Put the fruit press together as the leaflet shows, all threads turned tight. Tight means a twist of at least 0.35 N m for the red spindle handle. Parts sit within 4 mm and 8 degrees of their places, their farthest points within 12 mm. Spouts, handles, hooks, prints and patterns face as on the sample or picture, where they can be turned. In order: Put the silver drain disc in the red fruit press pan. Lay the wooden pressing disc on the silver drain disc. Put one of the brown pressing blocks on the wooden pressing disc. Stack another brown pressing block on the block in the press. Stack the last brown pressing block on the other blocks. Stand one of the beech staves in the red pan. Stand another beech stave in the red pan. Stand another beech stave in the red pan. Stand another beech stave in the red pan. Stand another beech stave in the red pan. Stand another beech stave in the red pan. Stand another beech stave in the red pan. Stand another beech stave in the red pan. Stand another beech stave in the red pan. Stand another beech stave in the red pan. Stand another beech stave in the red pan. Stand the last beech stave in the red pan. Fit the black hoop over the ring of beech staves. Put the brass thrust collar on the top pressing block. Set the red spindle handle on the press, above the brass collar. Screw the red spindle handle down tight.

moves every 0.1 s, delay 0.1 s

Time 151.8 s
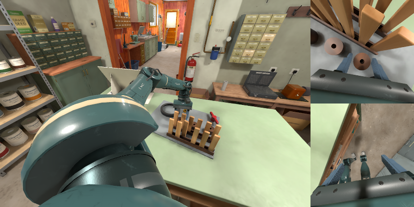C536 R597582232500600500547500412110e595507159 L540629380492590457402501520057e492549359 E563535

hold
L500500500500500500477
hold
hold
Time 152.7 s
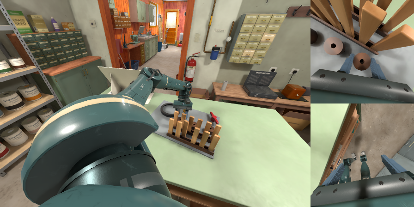C536 R597582232500600500547500412110e595507159 L540629380492590457402501520047e492550359 E563535

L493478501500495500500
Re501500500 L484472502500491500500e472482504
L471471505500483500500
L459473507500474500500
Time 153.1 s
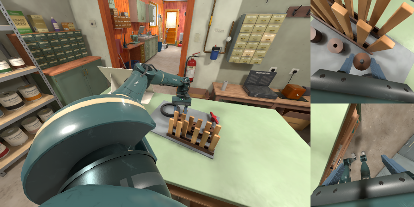C536 R597582232500600500547500412110e595507159 L536620381496590457401501513048e484545360 E563535

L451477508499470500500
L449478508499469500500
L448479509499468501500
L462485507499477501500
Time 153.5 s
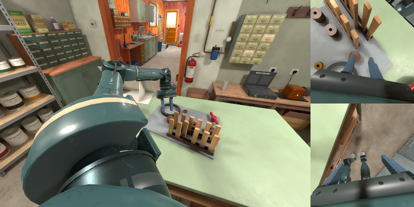C536 R597583232500600500547500412110e596507159 L516609385515590459405502469034e455543356 E563535

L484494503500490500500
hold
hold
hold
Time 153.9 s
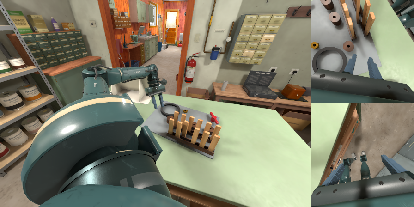C536 R597583232500600500547500412110e596507159 L506605386523590463414501450034e443547352 E563535

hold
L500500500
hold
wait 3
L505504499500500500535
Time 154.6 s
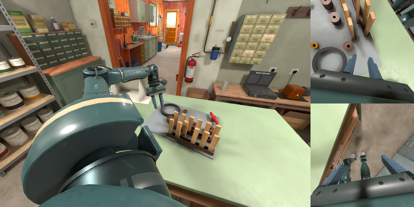C536 R597583232500600500547500412110e596507159 L506605386523590463413501450034e443547352 E563535

L511510499
L520519498
L528525496
L532528496
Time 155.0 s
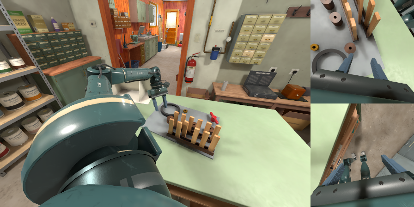C536 R597583232500600500547500412110e596507159 L512610386523590463413501450057e447545354 E563535

L531527497
L523520497
L514513498
L506506499
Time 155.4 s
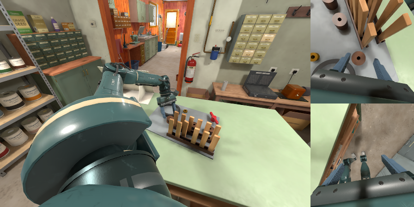C536 R597583232500600500547500412110e595507159 L524621384522590462413501450069e459545358 E563535

hold
hold
hold
hold
L500501501500500501489
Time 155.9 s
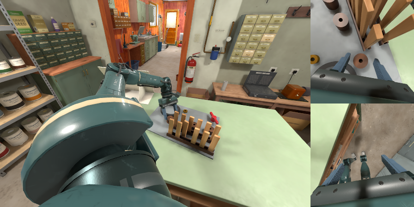C536 R597583232500600500547500412110e596507159 L526623384523590463413501450069e461545358 E563535

L500504501
L500508501500500500500
L501510501
L501511500
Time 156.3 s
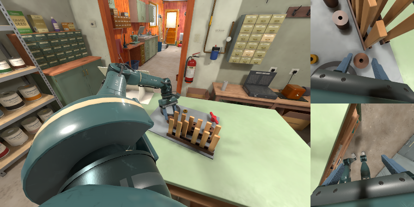C536 R597583232500600500547500412110e596507159 L526625384522590463413501450058e462545358 E563535

L500510500
L499508501
L500505500
hold
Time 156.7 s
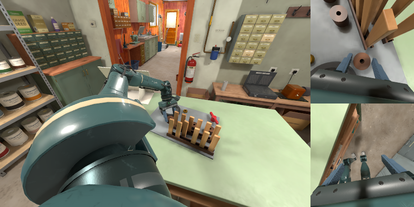C536 R597583232500600500547500412110e596507159 L526629385522590463413501450058e464546359 E563535

hold
L500500500500500500477
hold
hold
hold
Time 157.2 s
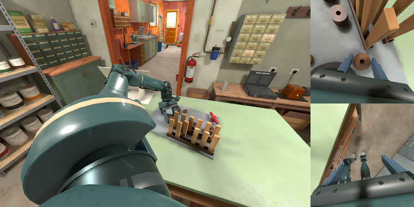C536 R597583232500600500547500412110e596507159 L526629384522590463413501450049e465546359 E563535

hold
hold
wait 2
L500494500
L499487501
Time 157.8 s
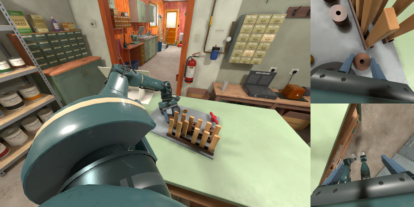C536 R597583232500600500547500412110e596507159 L526629384522590463413501450047e465546359 E563535

L493478502500497500500
L485471503500494500500
L472469504500490500500
L460471507500485500500
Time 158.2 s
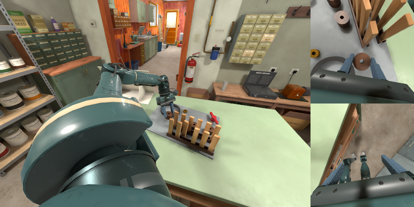C536 R597583232500600500547500412110e596507159 L521619385525590465417501444047e457545357 E563535

L452474508499482500500
L449475509499480500500
L449476509500480500500
L448476510500481500500
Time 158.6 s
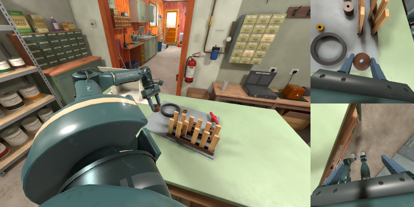C536 R597583232500600500547500412110e596507159 L500607389534590473436501423047e436548347 E563535

L447475510500480500500
L448475510500480501500e475508475
L448476510499480501500e481508479
L448476510499480500500
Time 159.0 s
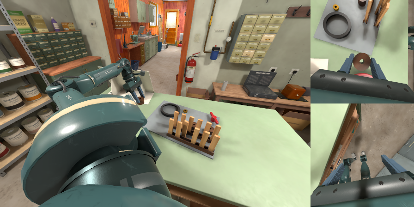C536 R597582232500600500547500412110e596507159 L476595394541590485463501407047e422552336 E563535

L447475511500481500500
L447475511500481500500
L448476510500480500500
L450478510500481501500e494494492
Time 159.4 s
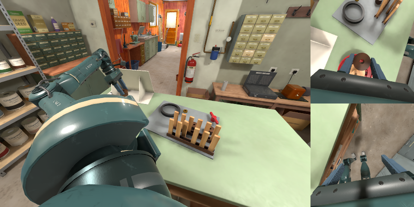C536 R597582232500600500547500412110e596507159 L452584398544590497493500400047e416552328 E563535

L458484508500485501500e497496496
L470492506500489501500
L483498504500493500500
L494501502
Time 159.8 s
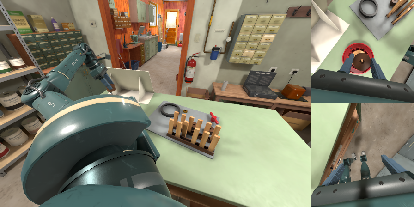C536 R597583232500600500547500412110e596507159 L435578401543590506514500401047e414550326 E563535

L499502501
hold
hold
hold
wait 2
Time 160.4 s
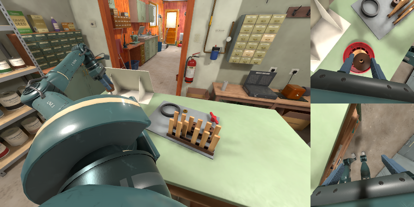C536 R597583232500600500547500412110e596507159 L434579402544590507515500401047e414550326 E563535

L500502500
L501504499
L501507499
L500508499
L500507500
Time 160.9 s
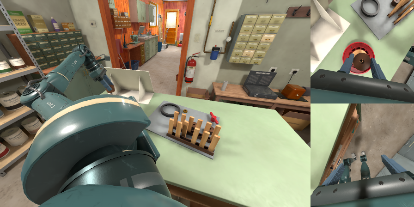C536 R597583232500600500547500412110e596507159 L435581401544590507515500401047e414551325 E563535

L500506500
L500505500
L499503500
hold
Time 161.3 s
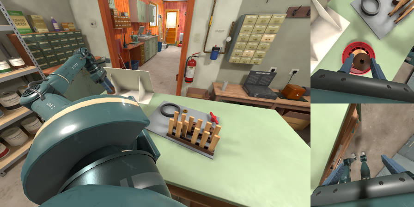C536 R597583232500600500547500412110e596507159 L435584401544590507515500401047e413552324 E563535

hold
hold
L500505500
L500511500
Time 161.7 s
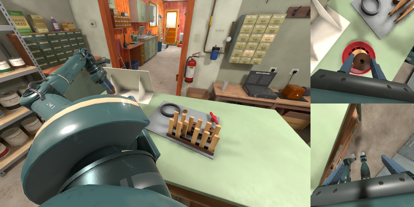C536 R597583232500600500547500412110e596507159 L434584401544590507515500401047e413552324 E563535

L500518500
L500525500
L501530500e500513496
L501531500e501515496
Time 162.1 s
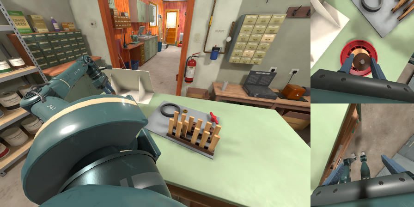C536 R597583232500600500547500412110e596507159 L434594401544590507515500401047e413554323 E563535

L500530500
L500529500
L500524500
L500516500
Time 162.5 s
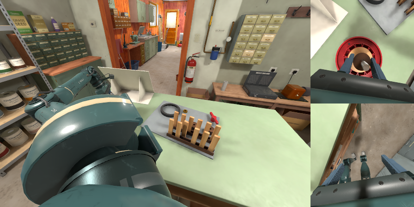C536 R597583232500600500547500412110e596507159 L435607401544590507515500401047e413559323 E563535

L500509500
L500504500
L500502500
hold
hold
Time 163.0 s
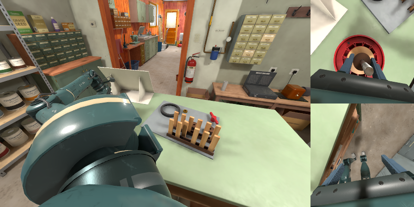C536 R597583232500600500547500412110e596507159 L435610402544590507515500401047e414561322 E563535

L500500500
hold
hold
hold
L500500500500500500515
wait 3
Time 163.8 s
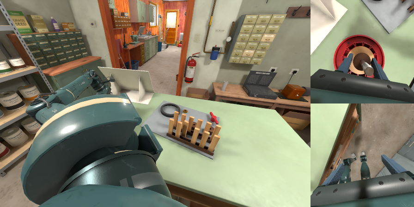C536 R597583232500600500547500412110e596507159 L435610402544590507515500401059e414561322 E563535

hold
hold
L496496499
L492490498
L492481496500503500500
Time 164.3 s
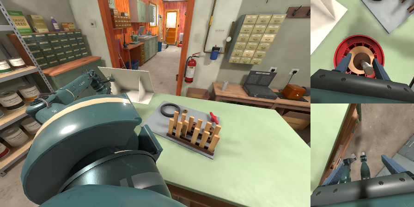C536 R597583232500600500547500412110e596507159 L434610401544590507515500401062e413560322 E563535

L498475494500507501500
L519476491500514500500
L540481488500521500506
L554488486500525500500e507500511
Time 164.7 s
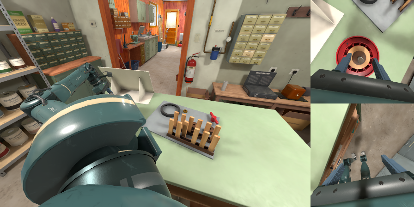C536 R597583232500600500547500412110e596507159 L435600399544590502503501400062e413556322 E563535

L559495485500526500500
L561498485500527500500
L561500485499527499500
L561500485499527499500e520496524
